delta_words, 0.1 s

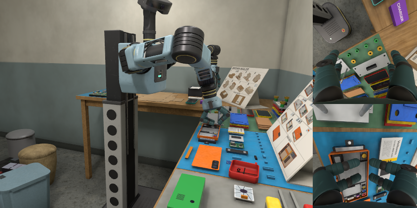R 275 290 902, 28 96 -9, 90 -29 -31, 16, tips 19 -16 109, 19 15 109, -19 16 109, -19 -16 109. L 349 167 1344, 0 100 0, 76 0 65, 112, tips 19 66 131, 19 -66 131, -19 -66 131, -19 66 131. Base. Camera 321, 0 21 98, 100 -1 0

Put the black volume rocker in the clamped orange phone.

R right 8 up 4 near 32 ccw 10 tipleft 2 open 8t500497499i500504500m500504500r500496500 L right 0i500500500m500500500r500500500 B500500500
